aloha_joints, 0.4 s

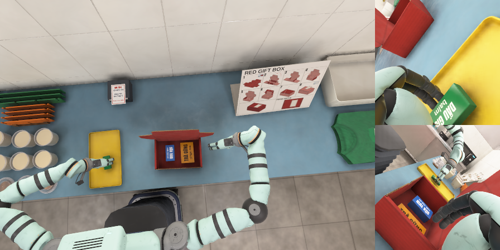R joints 75 101 -75 76 -56 108 42, 445 -447 952, 0 26 -97, 1 97 26, 53, tips 13 6 104, 18 72 106, 3 72 106. L joints 87 74 -87 123 -101 38 149, 446 128 826, 14 2 -99, -11 99 0, 32, tips 13 -16 104, 18 -60 105, 3 -61 105. Torso joints 167. Base. Camera 343 -296 1990, 21 -2 -98, -12 -99 0
[1.521, 1.296, -1.526, 2.149, -1.768, 0.662, 2.603, 0.39, 0.013, -0.016, 0.104, 0.018, -0.060, 0.105, 0.003, -0.061, 0.105, 1.314, 1.760, -1.312, 1.329, -0.973, 1.879, 0.740, 0.66, 0.013, 0.006, 0.104, 0.018, 0.072, 0.106, 0.003, 0.072, 0.106, 0.167, 0.000, 0.000, 0.000]

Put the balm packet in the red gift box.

[1.581, 1.340, -1.475, 2.179, -1.688, 0.739, 2.563, 0.21, 0.014, -0.029, 0.102, 0.017, -0.052, 0.103, 0.003, -0.057, 0.104, 1.314, 1.758, -1.312, 1.327, -0.974, 1.880, 0.740, 0.65, 0.013, 0.007, 0.104, 0.018, 0.072, 0.106, 0.003, 0.072, 0.106, 0.167, 0.000, 0.000, 0.000]
